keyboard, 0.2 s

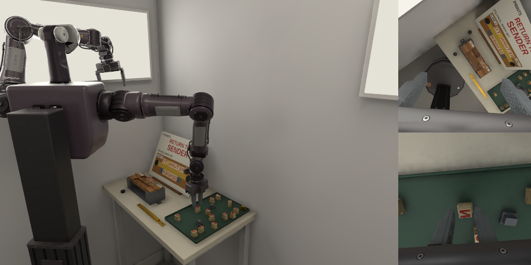R -16 689 1122, 0 100 0, 75 0 66, 28. L -456 126 1364, 10 99 13, 99 -10 3, 110. Base. Camera 738, 0 28 96, 100 1 0

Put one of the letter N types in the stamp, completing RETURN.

R> a1 f11 w1
